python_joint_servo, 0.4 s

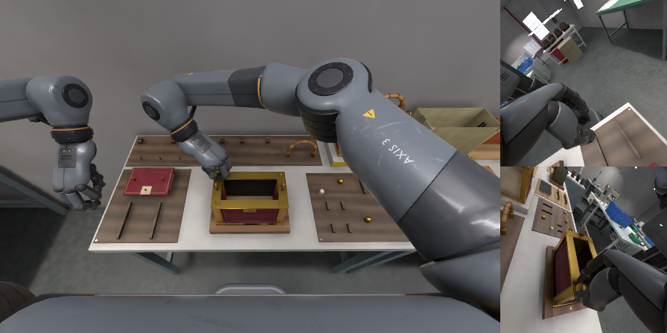R joints 95 4 -98 51 -68 108 7, 441 91 929, 0 0 -100, -58 -82 0, 12, tips 16 32 123, 25 62 125, 6 60 124, -14 43 57. L joints 95 97 -116 105 -66 98 17, 352 371 969, 1 0 -100, 100 0 1, 33, tips 16 -22 124, 26 -71 125, 6 -71 124, -13 -40 67. Torso joints 661. Base. Head 0 55. Camera 122 0 1405, 57 0 -82, 0 -100 0
right.servo_j([1.666, 0.065, -1.703, 0.887, -1.179, 1.887, 0.129])
right.gripper.move(0.012)
right.move_thumb(0.016, 0.032, 0.123)
right.move_index(0.025, 0.062, 0.125)
right.move_middle(0.006, 0.060, 0.124)
right.move_ring(-0.014, 0.043, 0.057)
left.servo_j([1.666, 1.689, -2.033, 1.830, -1.148, 1.704, 0.296])
left.gripper.move(0.033)
left.move_thumb(0.016, -0.022, 0.124)
left.move_index(0.026, -0.071, 0.125)
left.move_middle(0.006, -0.071, 0.124)
left.move_ring(-0.013, -0.040, 0.067)
torso.move(0.661)
base.move(0.000, 0.000, 0.000)
head.move(-0.001, 0.960)

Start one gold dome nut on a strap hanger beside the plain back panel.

right.servo_j([1.669, 0.069, -1.700, 0.893, -1.177, 1.889, 0.134])
right.gripper.move(0.022)
right.move_thumb(0.016, 0.025, 0.123)
right.move_index(0.025, 0.068, 0.125)
right.move_middle(0.006, 0.068, 0.124)
right.move_ring(-0.014, 0.042, 0.059)
left.servo_j([1.666, 1.689, -2.033, 1.831, -1.148, 1.704, 0.297])
left.move_index(0.025, -0.071, 0.125)
left.move_ring(-0.013, -0.040, 0.066)
head.move(0.001, 0.960)
